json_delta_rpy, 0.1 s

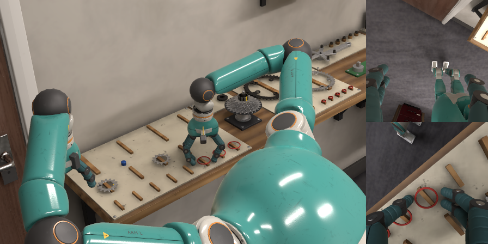R 381 -302 863, 1 1 -100, 85 53 2, 46, tips 0 -32 145, 12 31 147, -12 31 147. L 399 252 1105, 0 0 -100, 0 -100 0, 126, tips 0 75 145, 12 -74 147, -12 -74 147. Base. Camera -331 964 1913, 44 -72 -53, -87 -50 -5

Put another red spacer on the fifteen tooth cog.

{"right": {"position": {"x": -0.1, "y": 0.0, "z": -0.5}, "grip": 0.36, "thumb": {"thumb_x": 0.0, "thumb_y": 2.1, "thumb_z": -0.1}, "index": {"index_x": 0.0, "index_y": -2.3, "index_z": -0.3}, "middle": {"middle_x": 0.0, "middle_y": -1.6, "middle_z": -0.4}}}
